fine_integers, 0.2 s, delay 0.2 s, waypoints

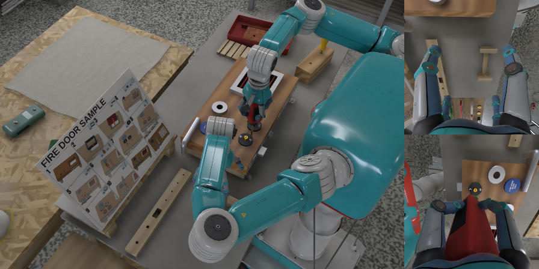R 315 118 278, 0 0 -100, 83 -55 0, 35, tips 0 -26 122, 23 0 122, 0 22 122, -25 0 122. L 296 329 203, -1 0 -100, -59 -81 1, 126, tips 0 73 123, 72 0 123, 0 -73 123, -73 0 123. Base. Camera -47 843 1229, 37 -47 -80, -79 -61 -1
31471,11777,27832,-27618,-14870,-14,3478,0,-2592,12163,2343,0,12225,0,2226,12199,-2481,0,12185,29585,32852,20251,29835,-9729,-91,12610,0,7302,12310,7249,0,12307,0,-7282,12295,-7275,0,12321,0,0,0

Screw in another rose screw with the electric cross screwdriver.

31517,11751,26993,-27558,-14996,22,2037,0,509,10260,-1969,0,8807,0,-1969,8807,1715,500,8983,29621,32831,20237,29677,-9729,-155,12610,0,7235,12371,7240,0,12313,0,-7335,12303,-7187,0,12292,2,7,-12
